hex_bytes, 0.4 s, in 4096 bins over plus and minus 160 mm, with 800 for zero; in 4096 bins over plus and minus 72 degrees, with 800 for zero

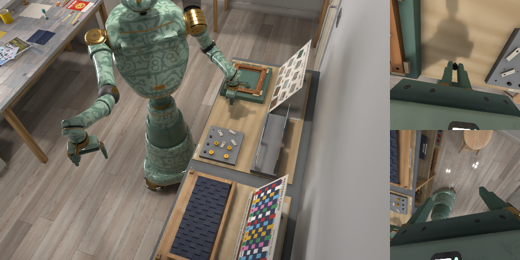R -493 1108 735, 1 100 1, -96 1 -26, 110. L 135 1411 1305, 0 100 -1, -32 -1 -95, 12. Base. Camera 1510, -5 79 62, 100 6 0

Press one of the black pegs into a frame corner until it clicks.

8008008008008008000009BA2CC79F800800800EF0800800800
